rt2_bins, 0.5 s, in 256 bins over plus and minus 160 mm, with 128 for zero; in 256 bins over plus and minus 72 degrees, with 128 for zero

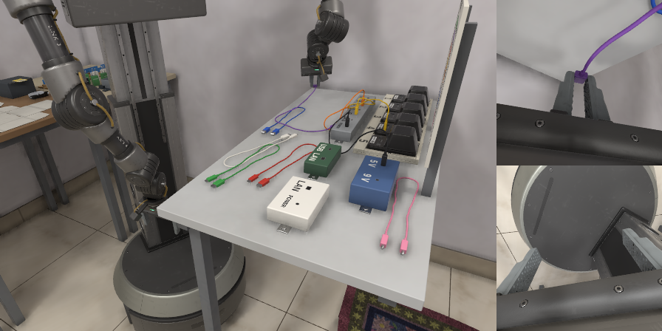R 130 -71 506, -20 6 -98, -76 -64 11, 110. L 99 626 881, -45 40 -80, -60 -80 -6, 15. Base. Camera 1084 -253 1239, -76 43 -48, 51 86 -4

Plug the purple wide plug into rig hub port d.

0 128 128 128 128 128 128 0 105 168 85 132 141 97 255 128 128 128
